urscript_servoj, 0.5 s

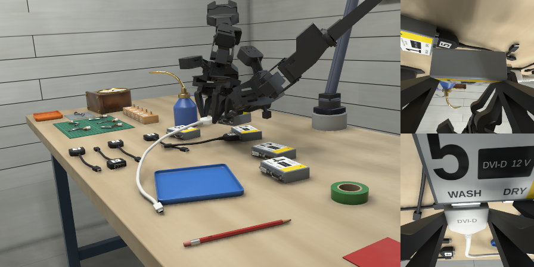R joints 58 34 68 -16 64 55, 402 -23 87, 34 7 -94, -14 99 3, 39. L joints 48 18 111 93 28 -113, 341 14 100, 12 -84 -53, 99 14 0, 59. Camera 907 851 291, -47 -85 -23, -87 49 -6
servoj([1.0083, 0.5983, 1.1889, -0.2813, 1.1161, 0.9640]) # right
rq_move(105) # right
servoj([0.8357, 0.3135, 1.9326, 1.6283, 0.4963, -1.9764]) # left
rq_move(25) # left

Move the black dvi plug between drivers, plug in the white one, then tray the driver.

servoj([1.0079, 0.5954, 1.2018, -0.2819, 1.1023, 0.9741]) # right
rq_move(143) # right
servoj([0.8333, 0.3168, 1.9323, 1.6397, 0.4989, -1.9902]) # left
rq_move(64) # left
